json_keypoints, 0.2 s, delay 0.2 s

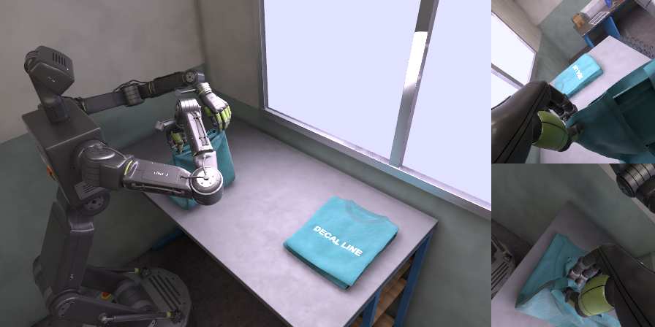R 343 -111 294, 1 -4 -100, -5 100 -5, 3, tips 16 40 122, 21 58 124, 4 58 124, -13 56 122, -28 58 109. L 540 -100 297, 1 -20 -98, -6 98 -20, 2, tips 16 -40 123, 21 -57 125, 3 -57 126, -12 -52 122, -28 -53 109. Base. Camera -135 -1180 1061, 47 65 -60, 77 -63 -7
{"right": {"points": [342.4, -105.9, 414.0, 343.8, -122.9, 294.7, 342.6, -99.7, 293.6], "thumb": [15.6, 39.6, 122.0], "index": [21.3, 57.6, 124.2], "middle": [4.1, 58.2, 123.9], "ring": [-12.7, 55.7, 121.6], "little": [-28.0, 57.7, 109.4]}, "left": {"points": [538.0, -75.5, 414.3, 539.0, -89.1, 294.6, 540.2, -110.9, 299.1], "thumb": [16.1, -39.7, 123.2], "index": [20.7, -57.2, 125.1], "middle": [3.4, -56.9, 125.7], "ring": [-12.4, -51.9, 122.2], "little": [-27.8, -52.9, 109.1]}, "base": [0.0, 0.0, 0.000]}

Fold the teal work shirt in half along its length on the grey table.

{"right": {"points": [344.7, -125.0, 414.0, 346.0, -140.3, 294.6, 345.4, -120.3, 293.7], "thumb": [16.5, 43.9, 120.5], "index": [21.0, 54.5, 123.2], "middle": [4.1, 58.5, 123.9], "ring": [-12.7, 55.5, 121.6]}, "left": {"points": [541.0, -98.6, 414.0, 542.0, -112.7, 294.4, 542.8, -132.3, 298.4], "thumb": [16.3, -46.1, 120.8], "index": [20.9, -51.5, 123.1], "middle": [3.9, -54.3, 123.9], "ring": [-12.3, -51.5, 122.1], "little": [-27.7, -52.9, 109.1]}, "base": [-4.6, 11.4, 0.019]}
